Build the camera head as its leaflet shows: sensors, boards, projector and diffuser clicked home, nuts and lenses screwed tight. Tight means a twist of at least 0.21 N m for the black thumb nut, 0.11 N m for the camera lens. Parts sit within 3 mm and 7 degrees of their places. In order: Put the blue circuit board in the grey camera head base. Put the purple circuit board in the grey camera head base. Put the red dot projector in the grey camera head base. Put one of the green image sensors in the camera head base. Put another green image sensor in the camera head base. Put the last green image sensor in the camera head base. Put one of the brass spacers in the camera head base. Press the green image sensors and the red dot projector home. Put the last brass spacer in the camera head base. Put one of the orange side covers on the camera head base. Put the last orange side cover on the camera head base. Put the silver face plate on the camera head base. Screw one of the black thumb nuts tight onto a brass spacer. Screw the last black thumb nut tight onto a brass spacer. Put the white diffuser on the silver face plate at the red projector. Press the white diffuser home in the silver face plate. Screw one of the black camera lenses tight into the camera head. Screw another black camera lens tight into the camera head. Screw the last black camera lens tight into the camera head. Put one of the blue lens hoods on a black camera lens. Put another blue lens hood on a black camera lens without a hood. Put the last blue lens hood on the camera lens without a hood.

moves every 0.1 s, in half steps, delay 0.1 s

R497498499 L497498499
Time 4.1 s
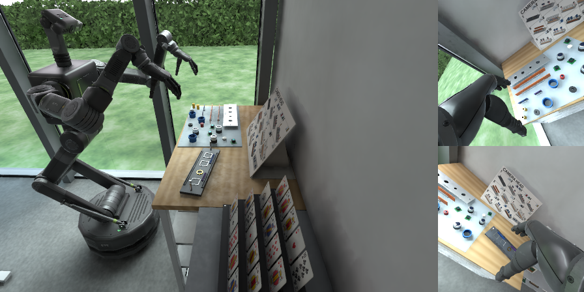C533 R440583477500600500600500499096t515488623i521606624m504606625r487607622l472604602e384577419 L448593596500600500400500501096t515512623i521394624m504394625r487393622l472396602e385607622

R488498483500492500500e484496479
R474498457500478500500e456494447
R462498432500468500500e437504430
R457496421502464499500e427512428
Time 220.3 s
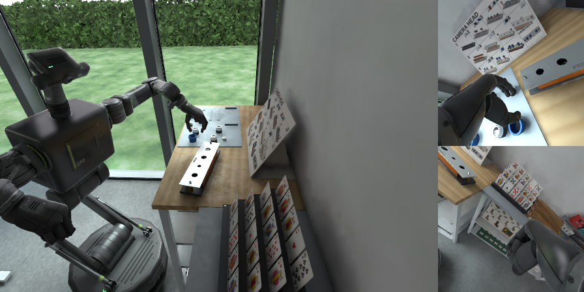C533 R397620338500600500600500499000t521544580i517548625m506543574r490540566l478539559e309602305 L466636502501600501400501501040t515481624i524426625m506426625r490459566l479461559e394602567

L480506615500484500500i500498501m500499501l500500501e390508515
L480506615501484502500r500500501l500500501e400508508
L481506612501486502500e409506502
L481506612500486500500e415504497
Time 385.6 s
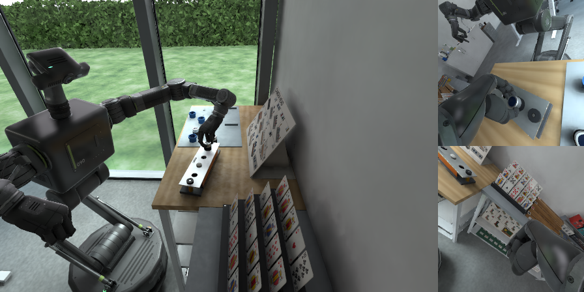C533 R398620338500600500600500499000t521544580i517548625m506543574r490540566l478539559e309602305 L482639471498600500579502561024t514473625i523434626m506434625r490457556l478458551e445594529

L497500503502538499500
L497500503502536499500
L499500503500536500500
L499500503501538502500
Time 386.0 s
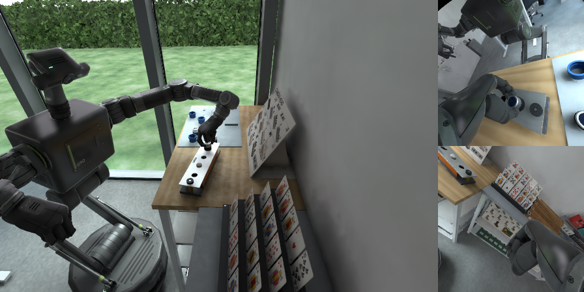C533 R398620338500600500600500499000t521544580i517548625m506543574r490540566l478539559e309602305 L482639470498600501592501539024t514473625i523434626m506434625r490457556l478458551e448594523

L499500503500536500500
L499500503502522499500
hold
L499500503500502500500
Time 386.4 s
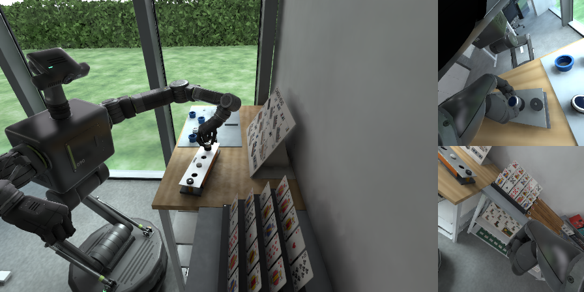C533 R398620338500600501600500499000t521544580i517548625m506543574r490540566l478539559e309602305 L482639470498600502597501524024t514473625i523434626m507434625r490457556l478458551e450594520

hold
L500500504500500500500
L497500503500498500500t502489497i499507498m500505498
L497498503498496496500t500501500i500501500m500501500
L496498502497490497500i500499500m500499500
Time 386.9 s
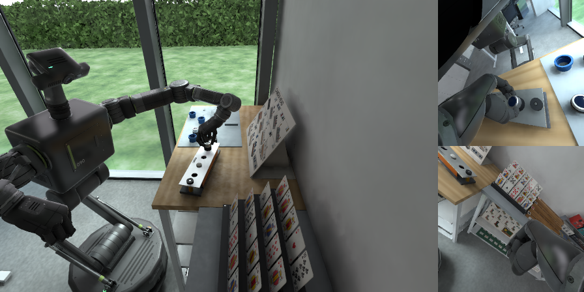C533 R398620338500600501600500499000t521544580i517548625m506543574r490540566l478539559e309602305 L482639470498600501597501524025t514474625i523434626m506434625r490457556l478458551e449594521

L497498503497478497500t500501500i500498500m500498500e491494519
L499500503499452498500t500501500i500497500m500497500
L499498503500416500500t501502500i500497500m500497500
L498498501500392500500t501505500i500494500m500494500r500502503l501502502e448508583
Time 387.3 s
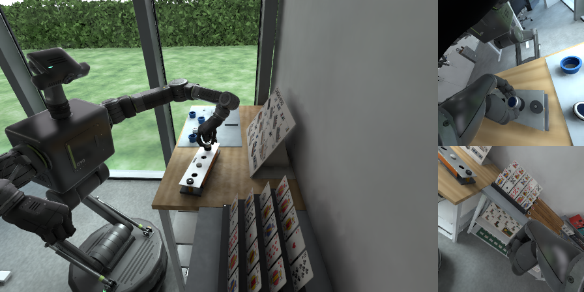C533 R398620338500600501600500499000t521544580i517548625m506543574r490540566l478539559e309602305 L482639471500600501589499546030t514476625i524431626m506431625r490457556l478458551e446594528

L496496502498382501500t501504499i500496499m500496500r500503504l501503503
L496496502497382499500r501503504l500502505e430500587
L498496501499382498500r500501505
L498496501499384498500r500500504l501500503
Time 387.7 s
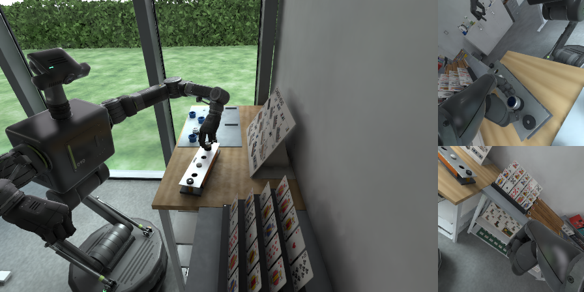C533 R398620338500600500600500499000t521544580i517548625m506543574r490540566l478539559e309602305 L482639471500600501529499596039t515480624i524426625m506427625r490460561l478461555e433594545

L497498499497392499500r500499503l501500502
L499496498497398499500t500499500r500500502
L499496498499406498500r500500502l500500502
L499498498499408498500
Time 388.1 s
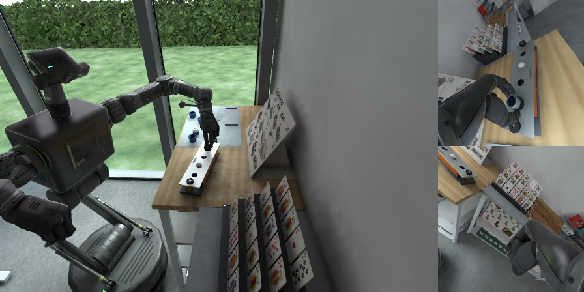C533 R398620338500600500600500499000t521544580i517548625m506543574r490540566l478539559e309602305 L481639471499600501457499590038t515480624i524426625m506427625r490460565l479461558e423596553

L499498498499408498500e494492505
L500498500499406498500
L500496500500404500500
L500500500500398500500e546474461
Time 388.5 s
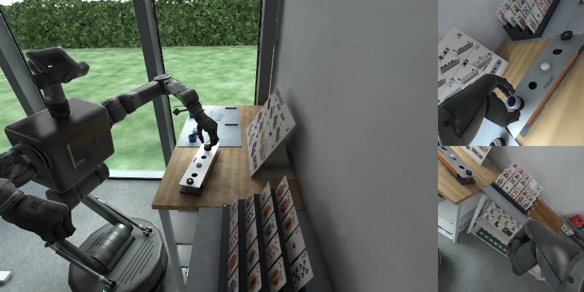C533 R398620338500600500600500499000t521544580i517548625m506543574r490540566l478539559e309602305 L481639471500600500412500547038t515479624i524426625m506427625r490460566l479461559e424594552

L501500497500392500500
Re500500500 L502498499500384500500e571456424
L502498499500382500500
Re500502500 L500498500503380501500e570462402
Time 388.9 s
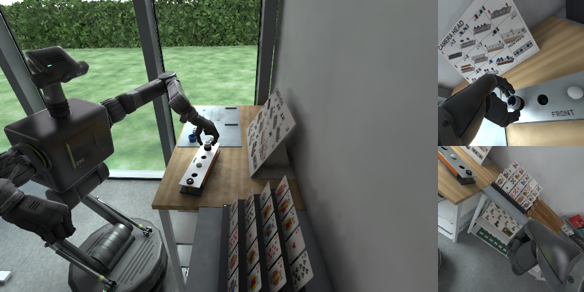C533 R398620338500600500600500499000t521544580i517548625m506543574r490540566l478539559e309602305 L481639471500600499404500474038t515479624i524426625m506427625r490460566l479461559e437587539

L497500499503382503500e558454396
L497500499503382503500e542432395
L498498501503382501500e527428400
L499494503501380502500e520444409
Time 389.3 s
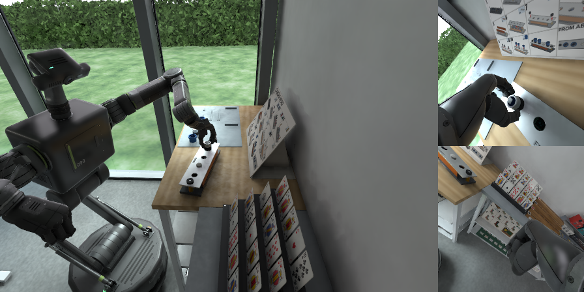C533 R398620338500600500600500499000t521544580i517548625m506543574r490540566l478539559e309602305 L482640470500600499453500412038t515479624i524426625m506427625r490460566l479461559e445576519

L499496503501386502500e514464425
L501496502500422500500
L500496500500466500500
hold
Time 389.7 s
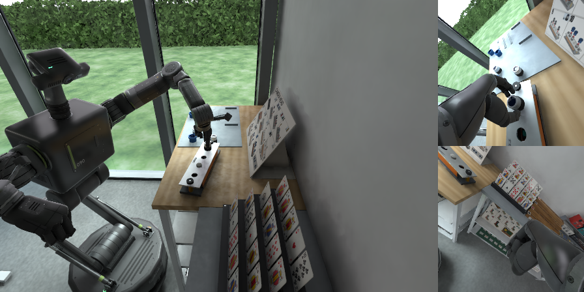C533 R398620338500600501600500499000t521544580i517548625m506543574r490540566l478539559e309603305 L482639470500600500516500401038t515479624i524426625m506427625r490460566l479461559e447571509

L496498502500500500500
hold
hold
L499500503500504500500t500496500i500504500m500504500
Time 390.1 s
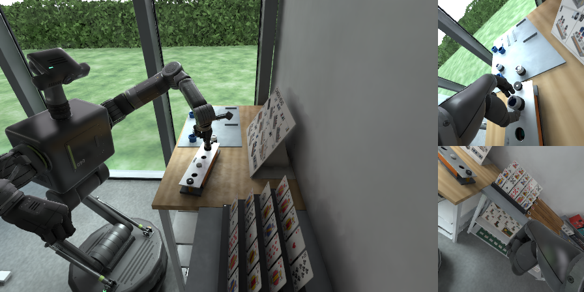C533 R398620338500600500600500499000t521544580i517548625m506543574r490540566l478539559e309602305 L481639470500600500517500402038t515479624i524426625m506427625r490460566l479461559e447571509

L499500503500508500500t500491500i500510500m500510500
L499498503500514500500t500493501i500508501m500507501
L499498503500520500500t500493499i500502499m500503499r500500499l500500499
L498498501500532500500t502480494i499507497m499507496r500500497l500499498e493492510
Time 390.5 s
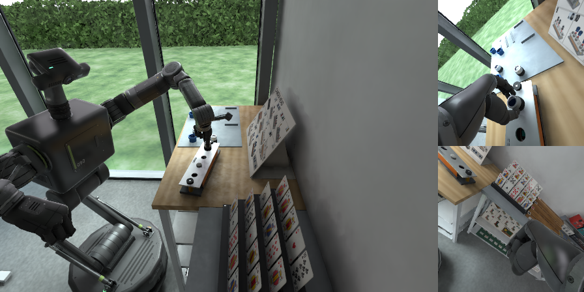C533 R398620338500600501600500499000t521544580i517548625m506543574r490540566l478539559e309602305 L482639471500600500510500401027t515475625i524433626m507433626r490460566l479461559e447571510

L499498503500546500500t503468487i498514495m499514493l501500497
L499498503500572500500t503468487i498515495m499515493r500500497l501499497
L500498504500594500500t503467486i498518494m500517493r500500497e474492554
L500496504498606501500r500500497l500499498
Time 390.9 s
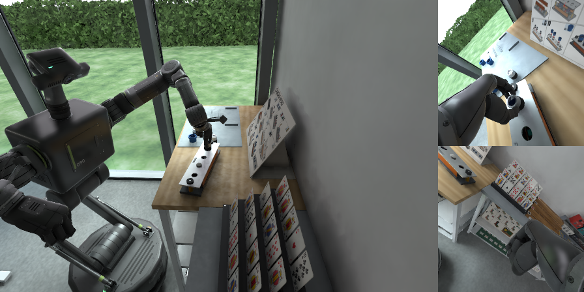C533 R398620338500600501600500499000t521544580i517548625m506543574r490540566l478539559e309602305 L481639470500600500472500404024t516471624i524432625m505433624r490460562l479460556e444570516

L500496504498610501500r500500497l500500498
L501498502499612498500i497517495l500500498
L501498502499610498500t503468486r500499497l500499498
L501498502499608498500t503469487i497516495m499516494l500499498
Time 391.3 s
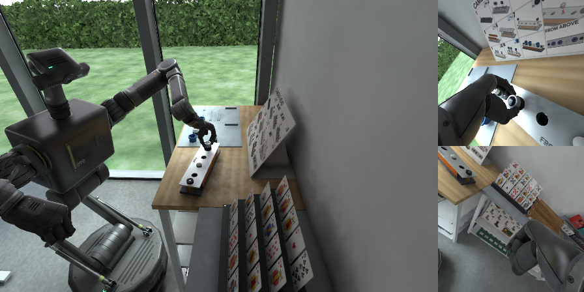C533 R398620338500600501600500499000t521544580i517548625m506543574r490540566l478539559e309602305 L481639471500600500413500450024t516472624i524433625m507434625r490460559l479460553e435575534

L500498500500610500500
L500498500500608500500t502470488i498515495m499514494r500499499l500499499e445576578
L500498500500604500500t502471489i498515496l500499499
L500498500499598498500i498514496m500514494r499499499
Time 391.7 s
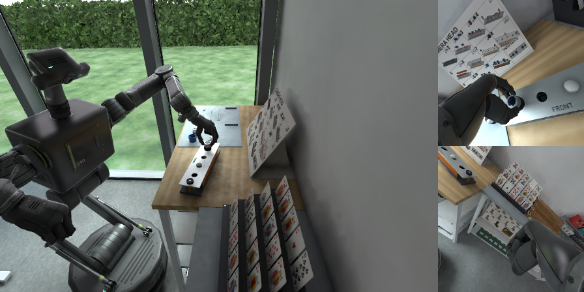C533 R398620338500600500600500499000t521544580i517548625m506543574r490540566l478539559e309602305 L481639471499600500403499522024t515472624i524433625m506434625r490459557l478458551e425588550

L500498500499594498500r499499499
L500498500498592501500t502472490r500498499
L500498500500590500500e501498497
L499498498500590500500
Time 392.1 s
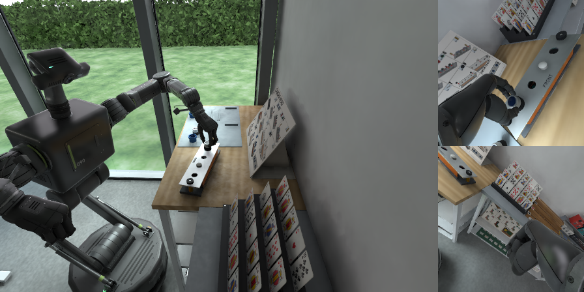C533 R398620338500600500600500499000t521544580i517548625m506543574r490540566l478539559e309602305 L482639471499600500436500576024t515472624i523433625m506434625r490457556l478458551e422592553

L497498499500592500500
L497498499500598500500m500513495
L497498499500604500500e552490454
L497500499500608500500
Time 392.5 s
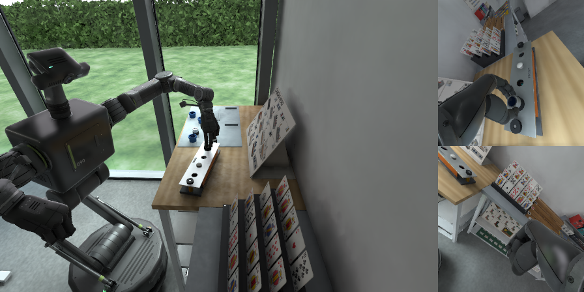C533 R398620338500600500600500499000t521544580i517548625m506543574r490540566l478539559e309602305 L482639471500600501495499600024t515472624i523433625m506434625r490457556l478458551e430590547

L497498499498608501500e563490432
L497498499498612501500
L497498499500612500500e562490415
L497498499502612499500
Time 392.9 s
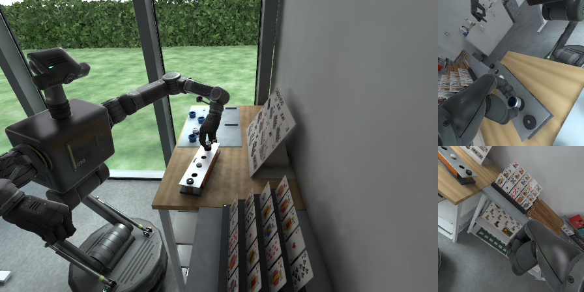C533 R398620338500600500600500499000t521544580i517548625m506543574r490540566l478539559e309602305 L482639471500600500564501576024t514473624i523433625m507434625r490457556l478458551e442589532

L496498502502610499500t503472490i499513496e549488414
L496500502502610499500
L498498501502580499500i498512496m499512495
L496498502502540499500
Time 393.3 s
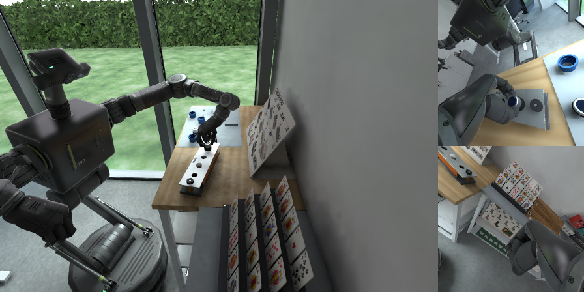C533 R398620338500600500600500499000t521544580i517548625m506543574r490540566l478539559e309603305 L482639470500600500599500513024t515473624i524434625m507434625r490457556l478458551e449588518

hold
hold
hold
L496498502500496500500t502481494i499508498m500508497
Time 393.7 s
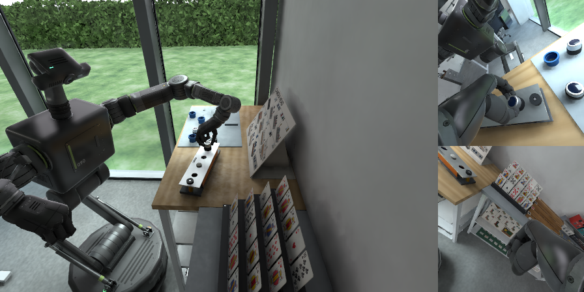C533 R398620338500600500600500499000t521544580i517548625m506543574r490540566l478539559e309602305 L482639470500600500600500503024t515473624i523434625m506434625r490457556l478458551e450588517

L496498502500486500500t500495499i500502499m500502499
L496498502502450499500t500501500i500499500m500499500e485500531
L498500501502410499500t500501500i500498500m500498500
L499500503502388499500t501501500i500498500m500498500e459502578
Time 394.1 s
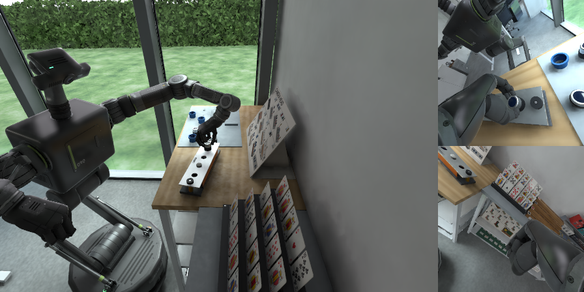C533 R398620338500600501600500499000t521544580i517548625m506543574r490540566l478539559e309602305 L482639470500600500594500533029t514476624i523432625m506433625r490457556l478458551e448588522

L500500504499380498500t501501500i500497500m500497500
L498496505499382498500t501505499i500495500m500495500r500501502l500501501e439502592
L499498503499380498500r500504504l501502505
L498498501499380498500t500502500r500501505l500501503
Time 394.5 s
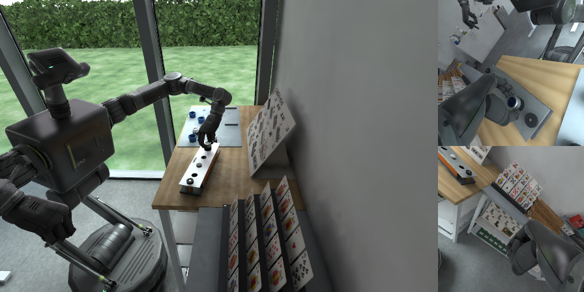C533 R398620338500600500600500499000t521544580i517548625m506543574r490540566l478539559e309602305 L482639471500600501542499591037t515480624i523427625m506428625r490458558l478459553e436589539

L498500501499382498500r500501503l501502504e428510573
Re502502499 L498496501497390499500r499499504l501502503
L500494500497400497500e448504541
L499498498499404498500r500499503l500500502
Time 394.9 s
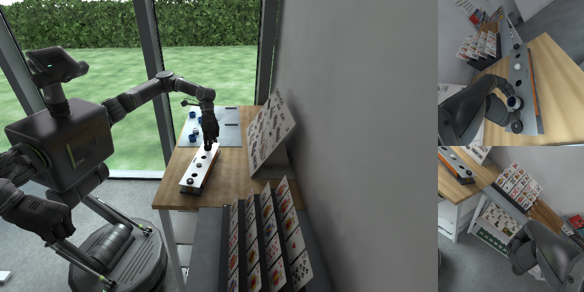C533 R397620338500600500600500499000t521544580i517548625m506543574r490540566l478539559e309602305 L481640471499600501468499595038t515480624i523427625m506427625r490459563l479462557e424591551

L499494498499410498500r500500502
L499498498499410498500l500500501
L500498500499408498500r500501501l500500501e505502498
L499498498499408498500r500501501e524506485
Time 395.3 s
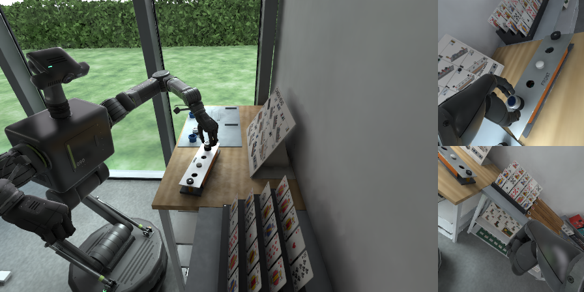C533 R398620338500600500600500499000t521544580i517548625m506543574r490540566l478539559e309602305 L481639471500600500419500558038t515480624i523427625m506427625r490459565l478461559e422591553

L499500498500402500500
L502498499500394500500
L502498499500388500500r500500501
L499498498500384500500e572456412
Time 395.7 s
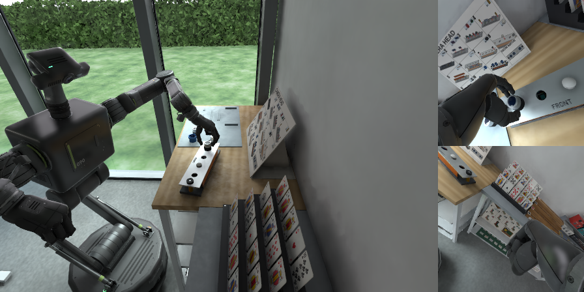C533 R398620338500600500600500499000t521544580i517548625m506543574r490540566l478539559e309602305 L482639471500600499400500491038t515480624i523427625m506427625r490460566l478461559e431587544

L499498498502382499500e570452402
L500498500503382501500
L500500500501382502500e550460402
L498500501502382504500e536446400
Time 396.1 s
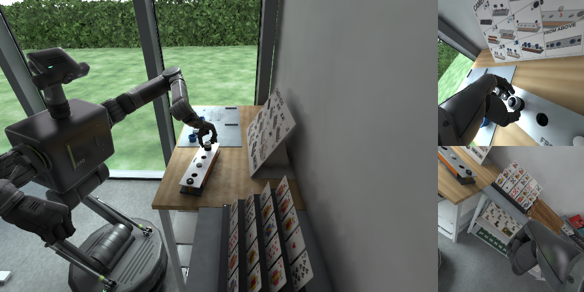C533 R398620338500600500600500499000t521544580i517548625m506543574r490540566l478539559e309602305 L482640470500600499438499422038t515480624i523427625m506427625r490460566l478461559e443580526

L499498503501382502500e524446408
L496496502501384502500e518462419
L498496501501402502500e511476442
L498496501501448502500
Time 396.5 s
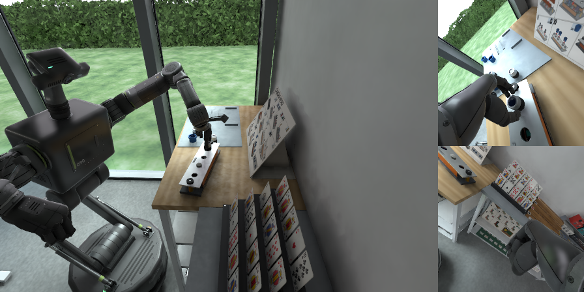C533 R398620338500600500600500499000t521544580i517548625m506543574r490540566l478539559e309602305 L482639470500600500509500400038t515480624i523427625m506427625r490460566l478461559e447571510

L499498503500482500500
hold
hold
hold
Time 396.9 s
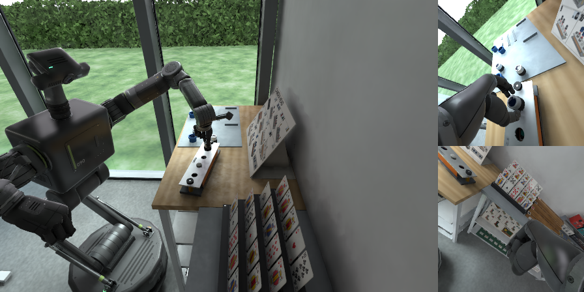C533 R398620338500600500600500499000t521544580i517548625m506543574r490540566l478539559e309602305 L482639470500600500517500402038t515480624i523427625m506427625r490460566l478461559e447571509

hold
L498500501500504500500t500495500i500504500m500504500
L498500501500508500500t500489500i500509500m500510500
L499498503500514500500t500492500m500507500
L499498503500520500500t501492498i500502500m500502499r500500499
